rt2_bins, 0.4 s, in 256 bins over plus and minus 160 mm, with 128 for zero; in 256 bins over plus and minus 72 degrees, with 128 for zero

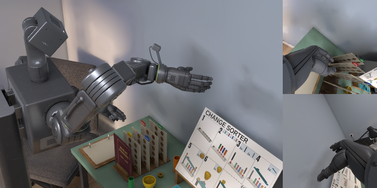R 508 -284 1395, 96 9 -27, 11 -99 5, 81, tips 13 -10 103, 18 89 104, 3 90 105, -11 90 102, -24 88 86. L 443 218 908, 26 -94 -24, -74 -35 57, 15, tips 13 -25 104, 20 -53 106, 5 -54 105, -8 -34 55, -18 -32 50. Base. Camera -261 -1368 2208, 38 74 -56, 89 -46 -2

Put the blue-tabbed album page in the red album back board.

0 128 128 128 128 128 128 0 128 128 128 128 128 128 128 128 128 128 128 128 128 128 128 131 110 104 128 102 118 204 128 128 128 128 128 128 128 128 128 128 128 128 128 128 128 128 128 128
